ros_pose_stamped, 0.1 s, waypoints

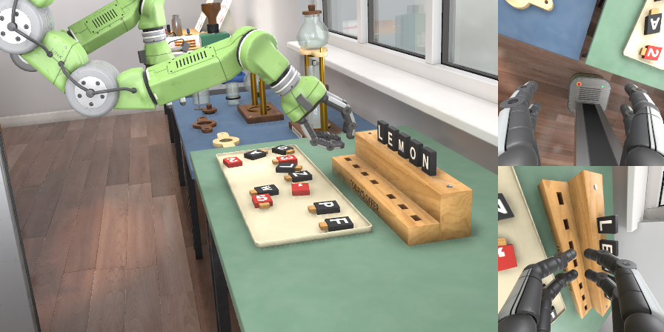R 580 -341 123, 65 -16 -74, 69 -29 66, 10, tips 18 -14 145, 18 12 145, -18 13 145, -18 -13 145. L 346 169 147, 6 -5 -100, 10 -99 5, 126, tips 18 74 147, 18 -74 147, -18 -74 147, -18 74 147. Base. Camera -14 -1406 460, 33 89 -31, 93 -36 -8
right_pose: {position: {x: 0.5795, y: -0.3407, z: 0.1227}, orientation: {x: 0.768, y: 0.531, z: 0.239, w: 0.267}}
right_gripper: {position: 0.0103}
right_thumb: {thumb_x: 0.0181, thumb_y: -0.0140, thumb_z: 0.1453}
right_index: {index_x: 0.0184, index_y: 0.0123, index_z: 0.1450}
right_middle: {middle_x: -0.0184, middle_y: 0.0131, middle_z: 0.1448}
right_ring: {ring_x: -0.0184, ring_y: -0.0130, ring_z: 0.1448}
left_pose: {position: {x: 0.3460, y: 0.1691, z: 0.1469}, orientation: {x: 0.998, y: 0.049, z: 0.028, w: 0.025}}
left_gripper: {position: 0.1261}
left_thumb: {thumb_x: 0.0184, thumb_y: 0.0740, thumb_z: 0.1466}
left_index: {index_x: 0.0184, index_y: -0.0741, index_z: 0.1465}
left_middle: {middle_x: -0.0184, middle_y: -0.0741, middle_z: 0.1465}
left_ring: {ring_x: -0.0184, ring_y: 0.0741, ring_z: 0.1465}
base: {forward: 0.0000, left: 0.0000, turn_left: 0.000}

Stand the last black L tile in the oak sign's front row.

right_pose: {position: {x: 0.5662, y: -0.2925, z: 0.1127}, orientation: {x: 0.687, y: 0.648, z: 0.165, w: 0.284}}
right_gripper: {position: 0.0000}
right_thumb: {thumb_x: 0.0186, thumb_y: -0.0101, thumb_z: 0.1442}
right_index: {index_x: 0.0184, index_y: 0.0071, index_z: 0.1434}
right_middle: {middle_x: -0.0184, middle_y: 0.0078, middle_z: 0.1436}
right_ring: {ring_x: -0.0184, ring_y: -0.0077, ring_z: 0.1436}
left_pose: {position: {x: 0.3457, y: 0.1683, z: 0.1466}, orientation: {x: 0.998, y: 0.049, z: 0.028, w: 0.026}}
base: {forward: -0.0001, left: 0.0004, turn_left: 0.000}
